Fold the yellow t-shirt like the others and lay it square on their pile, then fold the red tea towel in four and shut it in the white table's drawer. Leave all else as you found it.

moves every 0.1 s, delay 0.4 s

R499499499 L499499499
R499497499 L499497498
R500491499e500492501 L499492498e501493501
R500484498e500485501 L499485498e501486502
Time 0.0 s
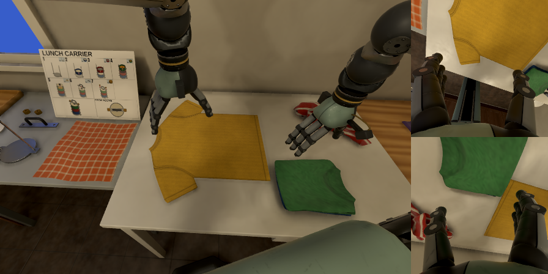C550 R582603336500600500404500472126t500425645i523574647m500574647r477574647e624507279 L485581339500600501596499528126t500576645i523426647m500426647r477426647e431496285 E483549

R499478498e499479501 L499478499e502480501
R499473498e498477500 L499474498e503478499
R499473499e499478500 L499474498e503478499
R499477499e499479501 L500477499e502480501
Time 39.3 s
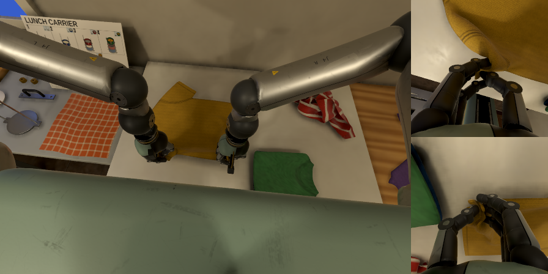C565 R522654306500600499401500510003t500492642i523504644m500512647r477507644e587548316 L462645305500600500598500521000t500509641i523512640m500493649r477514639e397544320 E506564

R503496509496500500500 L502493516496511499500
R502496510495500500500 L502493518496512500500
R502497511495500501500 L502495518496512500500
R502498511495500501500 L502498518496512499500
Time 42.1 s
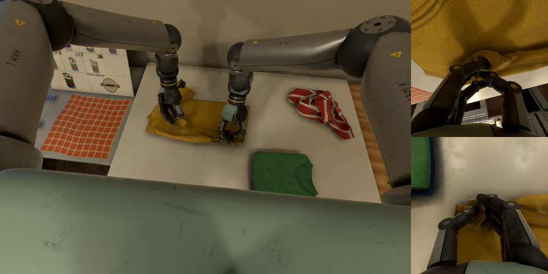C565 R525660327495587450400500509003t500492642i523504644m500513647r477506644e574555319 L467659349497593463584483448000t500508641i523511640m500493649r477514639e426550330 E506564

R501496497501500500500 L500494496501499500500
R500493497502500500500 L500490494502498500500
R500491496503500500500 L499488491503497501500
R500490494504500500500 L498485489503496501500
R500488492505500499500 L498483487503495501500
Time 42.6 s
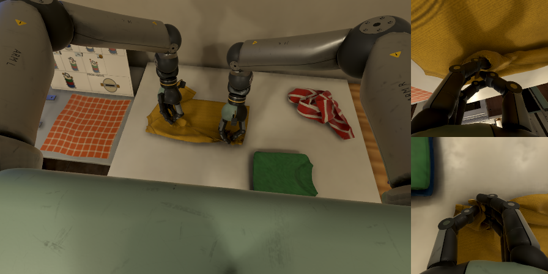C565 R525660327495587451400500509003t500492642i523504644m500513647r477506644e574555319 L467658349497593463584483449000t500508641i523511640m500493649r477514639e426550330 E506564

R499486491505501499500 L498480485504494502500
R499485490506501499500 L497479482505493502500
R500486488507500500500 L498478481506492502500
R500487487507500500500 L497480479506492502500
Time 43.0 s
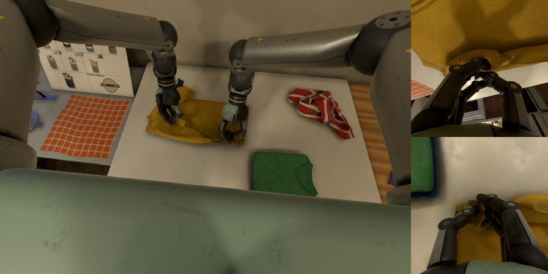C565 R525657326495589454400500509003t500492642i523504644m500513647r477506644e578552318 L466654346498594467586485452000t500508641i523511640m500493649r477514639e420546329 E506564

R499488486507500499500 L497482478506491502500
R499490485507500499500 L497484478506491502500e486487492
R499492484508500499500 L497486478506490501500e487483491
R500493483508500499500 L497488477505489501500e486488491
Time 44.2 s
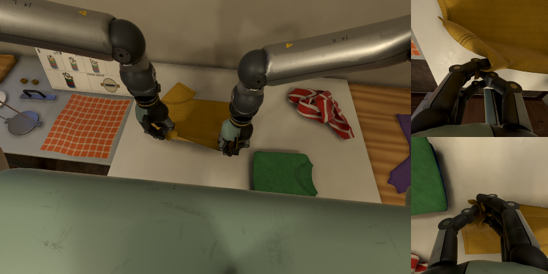C565 R523645309498599486400500509003t500492642i523504644m500513647r477506644e592544314 L462634321500600491599499490000t500508641i523512640m500493649r477514639e396533318 E506564

R500514484504500500500 L497508486503493500500
R501514486504500499500t500508496m500489496 L498508488503494501500
R501514488i500498499r500497499 L498507491502496501500
R500514490t500508496 L498506493500497500500
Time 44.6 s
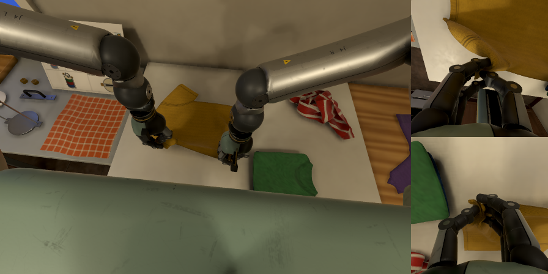C565 R523648302499600495400500510003t500492642i523504644m500513647r477506644e589545315 L461636313501600496600500503000t500508641i523512640m500493649r477514639e394535317 E506564

R500514492 L499506494
R500513493 L499506494500499500500
R501512494i500499500 L499504495
R502510495 L499503497500499500500
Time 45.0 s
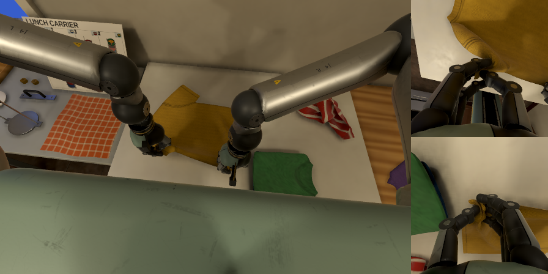C565 R523654297500600500400500509003t500493642i523504644m500513647r477506644e586551316 L460640308500600500599500511000t500508641i523512640m500493649r477514639e395538318 E506564

R502508496 L500503498
R501507497 L500502498
R501505498t500508496 L500501499
R502503499i500499500
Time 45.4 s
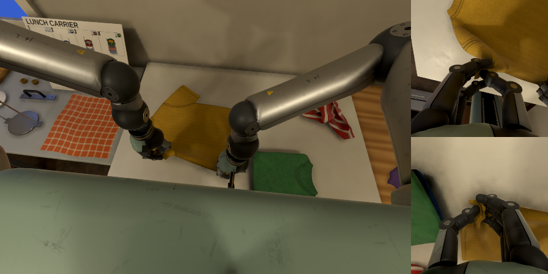C565 R522660294500600500400500509003t500493642i523503643m500514647r477506644e585556316 L460643306500600500599500514000t500508641i523512640m500493649r477514639e394540318 E506564

R502502499 L500500500
hold
hold
hold
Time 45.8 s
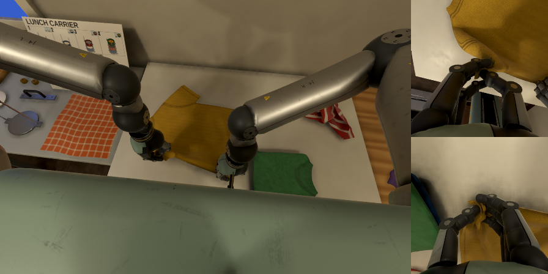C565 R522663293500600500400500509003t500493642i523503644m500514647r477506644e584559316 L459644306501600500599499514000t500508641i523512640m500493649r477514639e394541318 E506564

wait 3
R501502499500501500500
R500503499500501501500
R500502499500500501500
R501501499
R501501499
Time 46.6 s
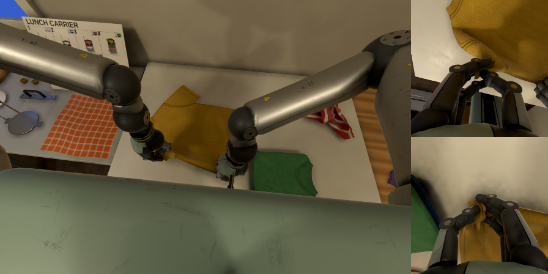C565 R522663293499600500400499509003t500494642i523502644m500514647r477506644e584559316 L459644306501600500599499514000t500508641i523512640m500493649r477514639e394542318 E506564

hold
hold
hold
R502501500
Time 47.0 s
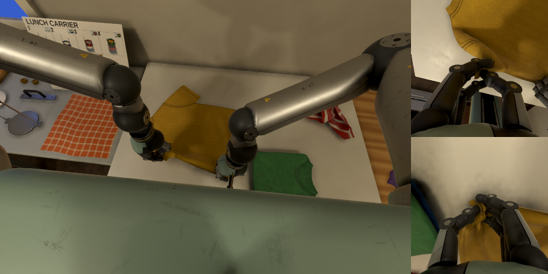C565 R521664293498600500401498510003t500494642i523502644m500514647r477506644e585560316 L459644306501600500599500514000t500508641i523512640m500493649r477514639e394542318 E506564

Rt500503498i500503501m500492497r500501501
R503501499t500487502i500518503m500506500r500515503
Rt500471503i500527503m500519500r500524503
R504501499t500470503i500529502m500519500r500528501
Rt500472501i500522500m500521499r500525500
R503501499t500477499m500515498r500521498
R503502500t500481499m500511498r500508499 L501499499500499500500
R504501500t500486499m500503499r500500499
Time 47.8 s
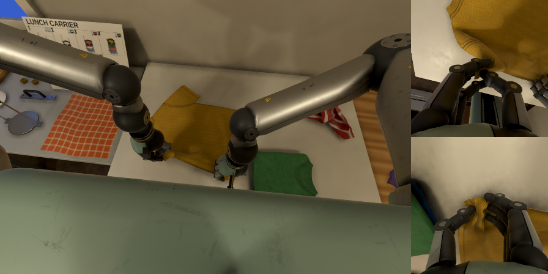C565 R522664293498600500401498510029t500479644i523522647m500526647r477522647e586560316 L459644306500600500599500514000t500508641i523512640m500493649r477514639e394542318 E506564

Rm500498501r500496501
R503501499t500505501i500497500r500498501
R503501499t500516500i500494499m500494500r500496500
Rt500522499i500491499m500492500r500494500
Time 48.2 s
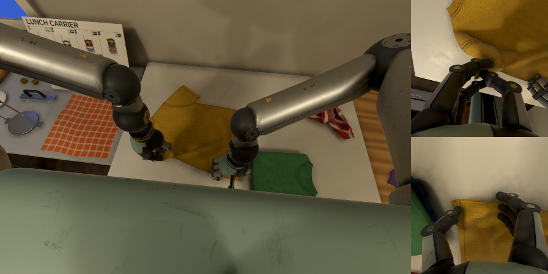C565 R523664293499600500400499510070t500456644i523538647m500544646r477543646e586560316 L459644306500600500599500515000t500508641i523512640m500492649r477514639e394542318 E506564

R502501499t500519498m500492499r500493499
R502501499i500494500m500492500r500493500
R502501499t500505500i500495500m500494500r500494500
R502500500t500501501i500496500r500495500
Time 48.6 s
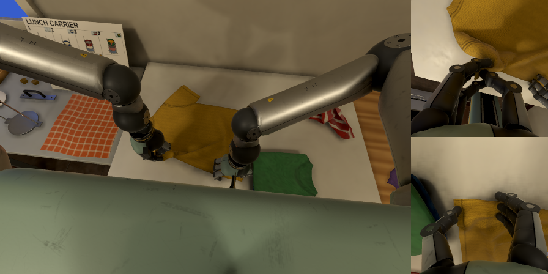C565 R524664293499600500400499510063t500460644i523535646m500540646r477539646e587560315 L459644306501600500599500515000t500508641i523512640m500492649r477514639e394542318 E506564

R503500499i500497500m500497500
R503501499t500499501r500496500
Rt500498501
R502501499
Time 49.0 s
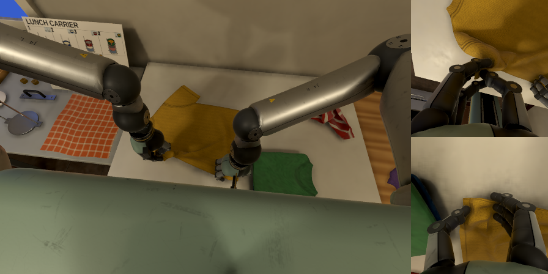C565 R524665293498600500400498510040t500474643i523527646m500532646r477534646e588560315 L459644306501600500599500515000t500508641i523512640m500493649r477514639e394542318 E506564

R503501499
Rt500497501
hold
hold
R501497500t500496501r500499500
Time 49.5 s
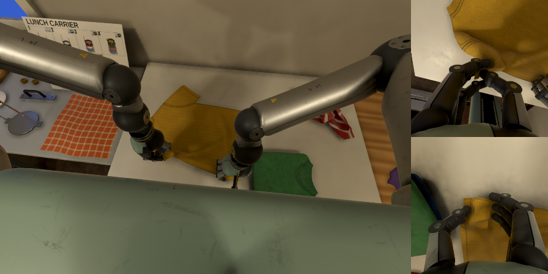C565 R525665293498600500400498510038t500475643i523525646m500531646r477531646e589560315 L459644306501600500599500515000t500508641i523512640m500493649r477514639e394542318 E506564

R501492500
R500485499500500499500i500500501
R500481498500499499500
R500483499500495499500t500497500i500505500
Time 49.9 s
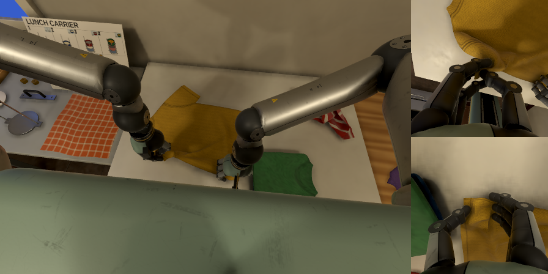C565 R525664293498600500400498510039t500474643i523525646m500531646r477531646e589560315 L459644306501600500599500515000t500508641i523512640m500493649r477514639e394542318 E506564

R500488499500490499500t500493501i500508500m500504500r500503500
R500492499500485500500t500490501i500511500m500507500r500507500
R501493499501482501500t500490500i500510500m500508500r500508500
R501493499501481501500t500493500
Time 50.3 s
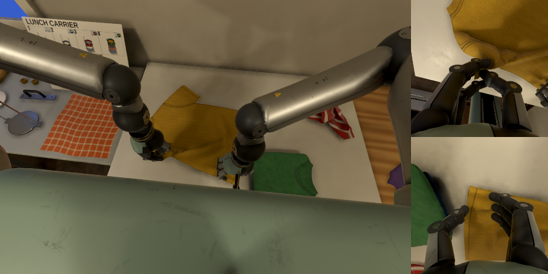C565 R525658293499600500400499508041t500471644i523526647m500530646r477530646e588556315 L459644306500600500599500515000t500508641i523512640m500492649r477514639e394542318 E506564

R501494499500481500500e500491501
R501495499500481500500e499490501
R500496498501481500500
R501497498501481500500
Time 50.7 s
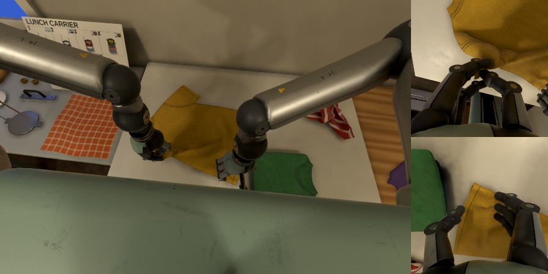C565 R526655293500600500401500485057t500462645i523537647m500537646r477537646e588552316 L459644306500600500599500515000t500508641i523512640m500492649r477514639e394542318 E506564

R501497499500481500500
R501498499500481500500
R501499498500481501500
R501500498500481501500
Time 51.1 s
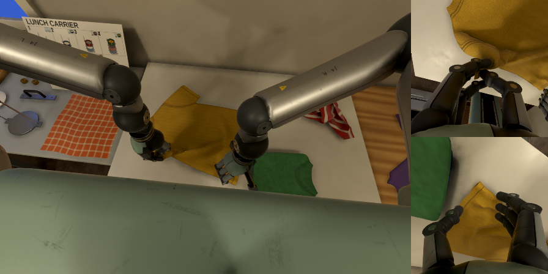C565 R526653293500600500410500457061t500460645i523539646m500538646r477538646e587549316 L459644306500600500599500515000t500508641i523512640m500492649r477514639e394542318 E506564

R500500499501481500500
R500499499501481500500
R500499498500481500500 L500499499
R500500498500482501500e499496501
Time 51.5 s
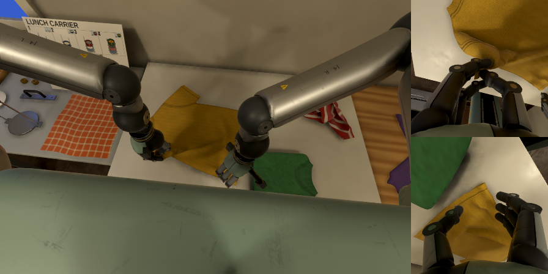C565 R526652293500600500426499433061t500459645i523539646m500538646r477538646e588548316 L459644306500600500599500515000t500508641i523512640m500492649r477514639e394542318 E506564

R500500499501482501500
R501499499501483500500
R501499498500485500500
R500499498500488500500
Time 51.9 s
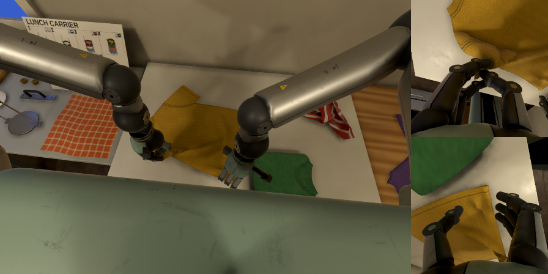C565 R526652292500600499448500414061t500459645i523539646m500538646r477538646e587547316 L459644306500600500599500515000t500508641i523512640m500492649r477514639e394542318 E506564

R500500499500490500500
R500500499500493500500
R501500499500496501500
hold
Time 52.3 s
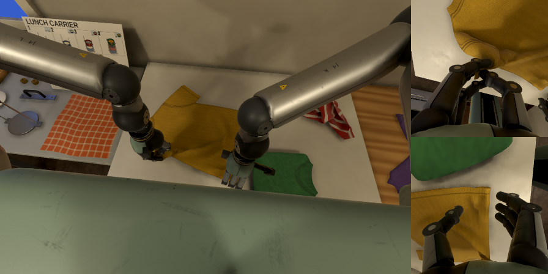C565 R526652292500600500471500404061t500459645i523539646m500538646r477538646e586546317 L459644306500600500599500515000t500508641i523512640m500492649r477514639e394541318 E506564

hold
R500499498
hold
Rt500502500i500498500m500498500r500498500
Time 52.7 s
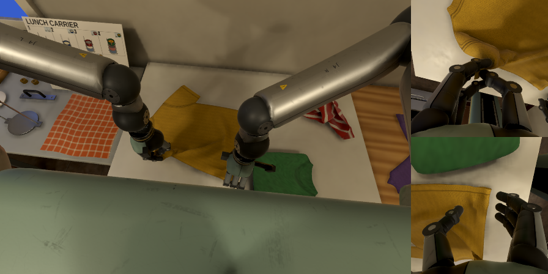C565 R526652292500600499480499402061t500459645i523539646m500538646r477538646e586545316 L459644306501600500599500515000t500508641i523512640m500492649r477514639e394541318 E506564

R499501500t500505500i500495500m500495500r500495500
R498503501500501500500t500509500i500491500
R497506502500503499500t500505500i500495500m500495500r500495500
R497508502500504499500t500505500i500495500m500495500r500495500
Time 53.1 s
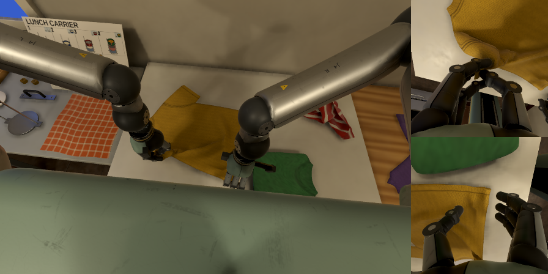C565 R526652292499600499480499402061t500459645i523539646m500538646r477538646e586546316 L459644306500600500599500515000t500508641i523512640m500492649r477514639e394541318 E506564

R497509502500504500500t500504500i500496500m500495500r500495500
R497509501500504500500t500502500i500499500m500500501r500499500
R498509500500504500500t500507499i500497500m500498500r500497500
R499509500500503500500t500501500i500499500m500499500r500500501
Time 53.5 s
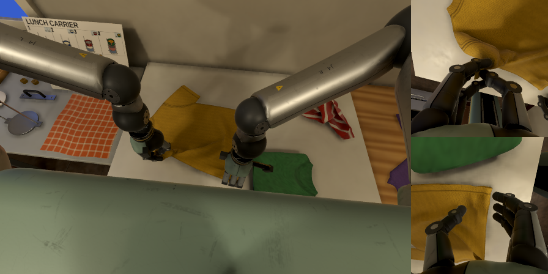C565 R525654293500600499477499403050t500466645i523532646m500533646r477533646e585547317 L459644306500600500599500515000t500508641i523512640m500492649r477514639e394541318 E506564

R500510500t500506499i500497500m500496500r500497500
R501510500t500499500i500499500m500498500r500499500
R501507499i500501500m500499500
R500504498i500501500
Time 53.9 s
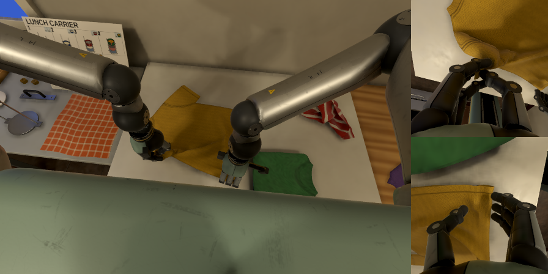C565 R524658294500600499471499404042t500470645i523529647m500530647r477529646e584550317 L459644306500600500599500515000t500508641i523512640m500492649r477514639e394541318 E506564

R500502499
hold
hold
hold
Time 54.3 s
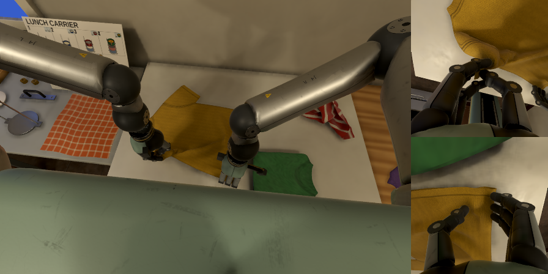C565 R524662294500600499471499404040t500471645i523528646m500528647r477528647e583554317 L459644306500600500599500515000t500508641i523512640m500492649r477514639e394541317 E506564

R500500499500501500500
R500502499
R501504499500501501500
R501504499
R501504499
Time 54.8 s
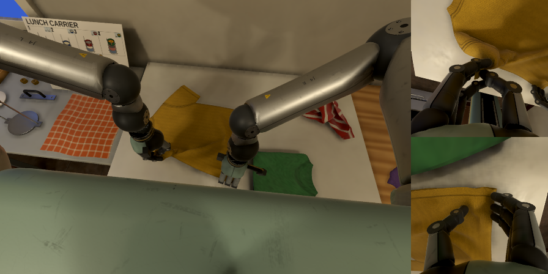C565 R524663294500600499471499404040t500470645i523528646m500528647r477528647e583554317 L459644306500600500599500515000t500508641i523512640m500492649r477514639e394541318 E506564

R501503499
Rt500499501
hold
hold
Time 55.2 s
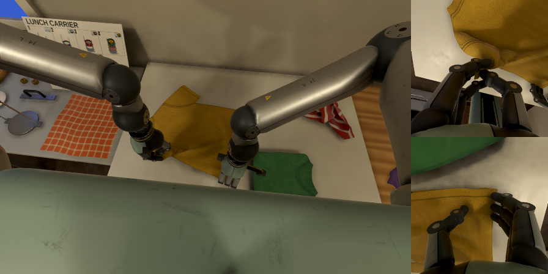C565 R523664294499600499469499405040t500470644i523528646m500528647r477528647e584556317 L459644306500600500599500515000t500508641i523512640m500492649r477514639e394541318 E506564

hold
Rt500498501
hold
hold
hold
Rt500497502
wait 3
Rt500497501
Rt500501500i500498500m500498500r500498500
R501502500t500505500i500495500m500495500r500495500
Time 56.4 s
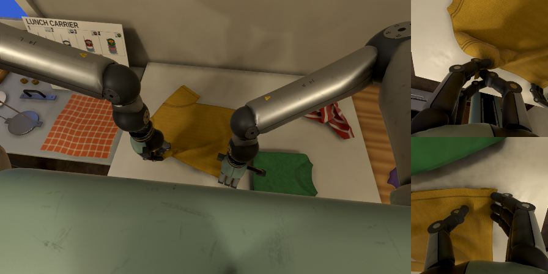C565 R524664294500600500469500405040t500471645i523528646m500528647r477528647e584556317 L459644306500600500599500515000t500508641i523512640m500492649r477514639e394542318 E506564

R501502501t500509500i500492500m500491500r500491500
R501502501t500512500i500490500m500489500r500489500
R502502500t500502500i500499500m500499500r500499500
R502502500t500508498i500496499m500496499r500496499
R502502501t500513495i500493498m500493498r500493498
R502502501t500514495i500491498m500491498r500491498
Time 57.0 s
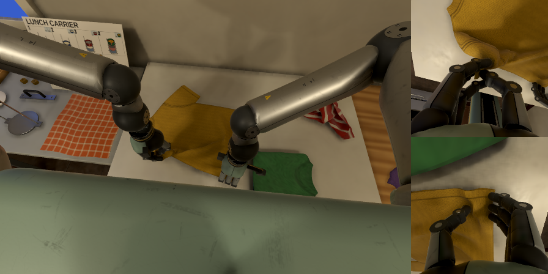C565 R524664295500600500469500405028t500476645i523523647m500522647r477522647e584556317 L459644306500600500599500515000t500508641i523512640m500492649r477514639e394541318 E506564

R502502501r500493498
R502501502t500507498i500495499m500495499r500495499
R501501502t500505499i500496499m500496499r500496499
R501502501i500497500
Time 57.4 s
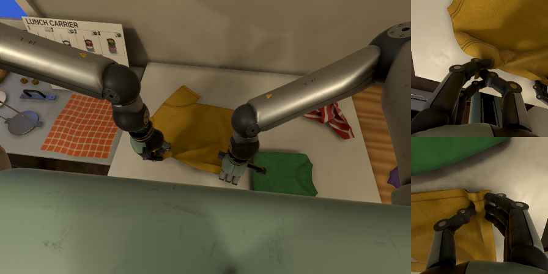C565 R524665296500600499469499405011t500487642i523516645m500515646r477516646e585556316 L459644306501600500599500515000t500508641i523512640m500492649r477514639e394541318 E506564

Rt500502500
R501502500t500500501i500501501m500497500r500500501
Rt500498501i500502501m500498500r500501501
Rt500497502m500499501
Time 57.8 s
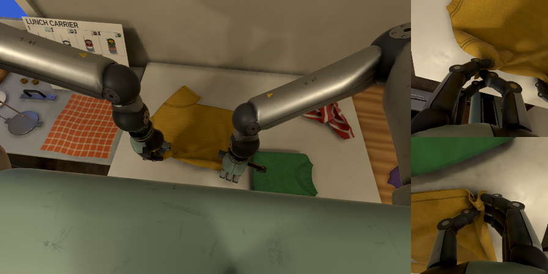C565 R524665297500600499469499405002t500493641i523510644m500512645r477510644e586556316 L459644306501600500599500515000t500508641i523512640m500492649r477514639e394541318 E506564

Rt500496502i500503502r500502501
Rt500496502m500500501
Rt500496502r500502501
Rt500496502
Rt500496502i500503501r500502501
Rt500497502i500502501r500501501
Rt500501500i500500501m500497500r500499500
Rt500506498i500497500m500495499r500496499
Rt500509496i500495498m500493498r500494498
hold
Rt500508497i500497499m500493498r500496499
Rr500497499
hold
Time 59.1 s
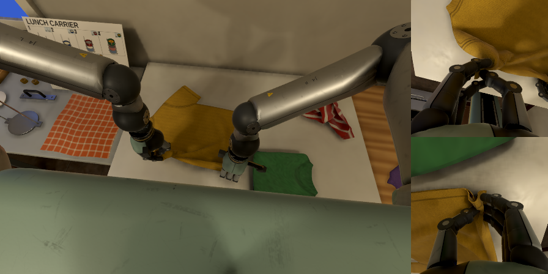C565 R525665297500600499469499405002t500491642i523510645m500511646r477510646e586555316 L459644306501600500599500515000t500508641i523512640m500492649r477514639e394542318 E506564

hold
R501502499t500508496i500498500m500492498
Rr500498499
hold
hold
Rr500498499
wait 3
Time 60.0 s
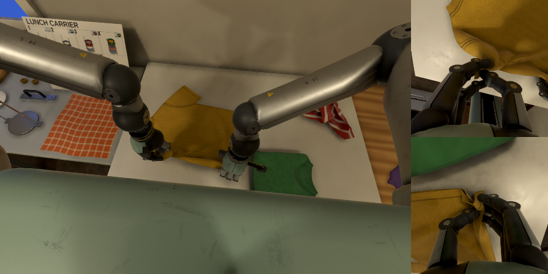C565 R525665297499600499469498405001t500493642i523505644m500512646r477506644e586555316 L459644306501600500599500515000t500508641i523512640m500492649r477514639e394541318 E506564

R501501499 L501499500500501500500
R501500499501500500500 L501499500500502500500
R501498499 L501499501500502500500
R502496499 L500498502499503500500
R502494499501499500500 L500498503499504500500
R502492500m500491497 L501499503499505500500
R503491500t500508496 L501499505498507501500
R504492500500499500500 L500499506498507501500
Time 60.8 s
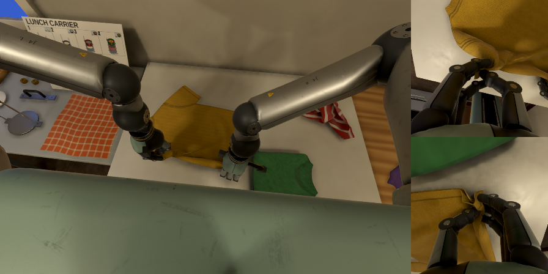C565 R525664297499600499469499405001t500493642i523505644m500512646r477506644e586555316 L459644306501600499599500513000t500508641i523512640m500492649r477514639e394541318 E506564

R504493501500498500500r500498500 L501499507497508500500e502496501
R504494502499498500500 L501500507496510499500e501496500
R504495503498499500500 L500502509495511499500
R505495505497498501500 L500504509494512499500
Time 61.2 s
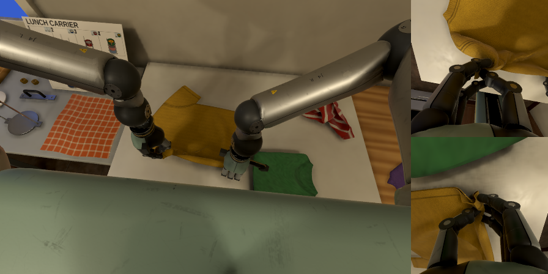C565 R526661297499600500470500405001t500493642i523505644m500512646r477505644e587553316 L459644308500600497600500505000t500508641i523512640m500492649r477514639e394541318 E506564

R506495507496498501500i500499499 L501504510494513499500
R507496508496498501500 L501506510494513499500
R507496508497498500500 L501507511494513498500
R506497508497498500500i500499500 L500507511494513498500
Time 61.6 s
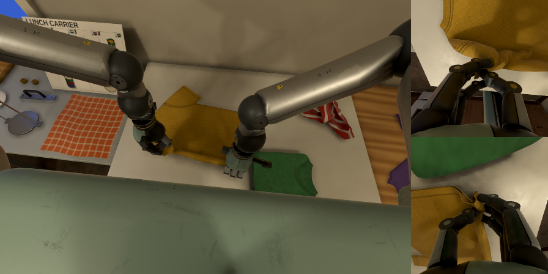C565 R527659298500600498472498404001t500494642i523505644m500512646r477505644e590550315 L459644312499600491600500491000t500508641i523512640m500492649r477514639e394540318 E506564

R505499507496498501500 L500507510494513498500
R505501507496498501500 L500508509494511498500
R505503507496498501500 L500510509494511497500
R505504506496498501500 L500511508494511497500
